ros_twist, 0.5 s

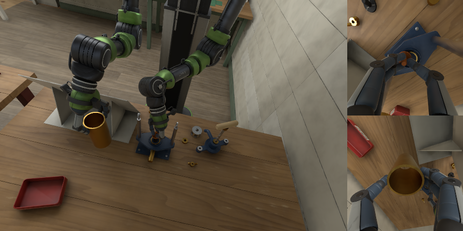R 620 -199 249, 0 0 -100, -98 21 0, 61, tips 0 -40 145, 12 38 146, -12 39 147. L 520 0 105, -4 -3 -100, 75 66 -5, 1, tips 0 11 145, 12 -7 147, -12 -7 146. Base. Camera 903 57 742, -62 0 -79, -18 97 14

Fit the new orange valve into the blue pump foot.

right_twist: {linear: {x: 0.000, y: 0.000, z: 0.000}, angular: {x: 0.00, y: 0.00, z: 0.00}}
right_gripper: {position: 0.046}
right_thumb: {thumb_x: 0.000, thumb_y: 0.000, thumb_z: 0.000}
right_index: {index_x: 0.000, index_y: 0.000, index_z: 0.000}
right_middle: {middle_x: 0.000, middle_y: 0.000, middle_z: 0.000}
left_twist: {linear: {x: 0.015, y: 0.003, z: -0.012}, angular: {x: 0.00, y: 0.00, z: 0.01}}
left_gripper: {position: 0.000}
left_thumb: {thumb_x: 0.000, thumb_y: 0.000, thumb_z: 0.000}
left_index: {index_x: 0.000, index_y: 0.000, index_z: 0.000}
left_middle: {middle_x: 0.000, middle_y: 0.000, middle_z: 0.000}
cmd_vel: {linear: {x: 0.000, y: 0.000}, angular: {z: 0.000}}
